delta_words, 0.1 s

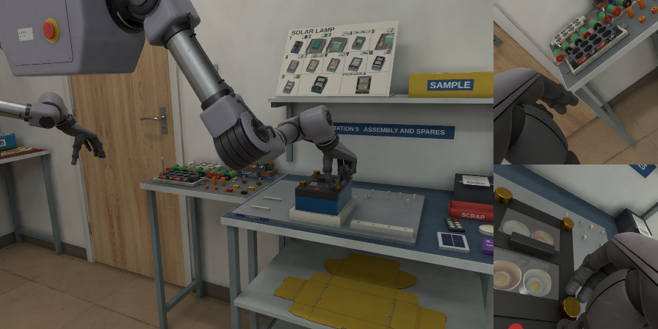R 255 321 1063, 0 100 0, 78 0 63, 27, tips 15 26 124, 22 68 125, 5 68 125, -11 40 66, -27 38 59. L -578 273 1305, 0 100 0, -48 0 -88, 96, tips 15 12 123, 26 -105 124, 5 -106 125, -16 -106 122, -40 -102 103. Base. Camera 451, -1 23 97, 100 3 0

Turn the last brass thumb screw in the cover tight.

R down 1 ccw 16t500501500i500500500m500500500r500500499l500500499 L right 0t500500500 B500500500
